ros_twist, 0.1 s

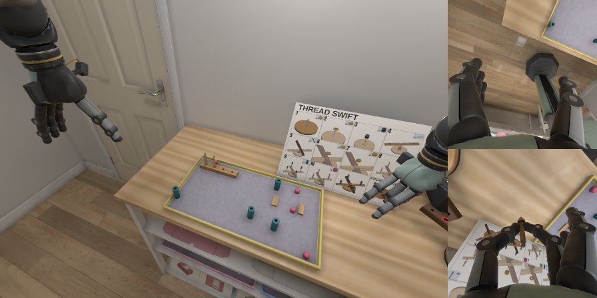R 517 -414 157, -2 5 -100, -33 94 5, 2, tips 0 -11 144, 23 79 145, 0 8 146, -23 78 145. L 470 363 356, 0 0 -100, 0 -100 0, 126, tips 0 76 145, 23 -74 147, 0 -74 147, -23 -74 147. Base. Camera 142 7 614, 76 9 -64, 11 -99 0

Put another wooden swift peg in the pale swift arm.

right_twist: {linear: {x: 0.002, y: 0.003, z: 0.004}, angular: {x: 0.00, y: 0.00, z: 0.00}}
right_gripper: {position: 0.000}
right_thumb: {thumb_x: 0.000, thumb_y: 0.000, thumb_z: 0.000}
right_index: {index_x: 0.000, index_y: 0.000, index_z: 0.000}
right_middle: {middle_x: 0.000, middle_y: 0.000, middle_z: 0.000}
right_ring: {ring_x: 0.000, ring_y: 0.000, ring_z: 0.000}
left_twist: {linear: {x: 0.001, y: 0.005, z: -0.002}, angular: {x: 0.00, y: 0.00, z: 0.00}}
left_gripper: {position: 0.126}
left_thumb: {thumb_x: 0.000, thumb_y: 0.000, thumb_z: 0.000}
left_index: {index_x: 0.000, index_y: 0.000, index_z: 0.000}
left_middle: {middle_x: 0.000, middle_y: 0.000, middle_z: 0.000}
left_ring: {ring_x: 0.000, ring_y: 0.000, ring_z: 0.000}
cmd_vel: {linear: {x: -0.196, y: -0.160}, angular: {z: -0.48}}
